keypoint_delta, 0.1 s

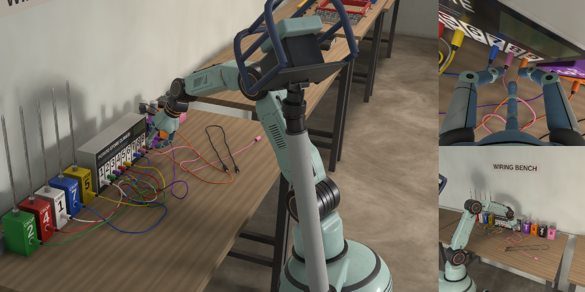R -203 932 1881, -45 87 18, 46 5 89, 25, tips 0 -23 146, 16 11 146, -15 10 145. Base. Camera 1005, 1 45 90, 100 -3 0

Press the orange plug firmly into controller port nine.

R510496517508506493506502504t500501500i503500501m497501501
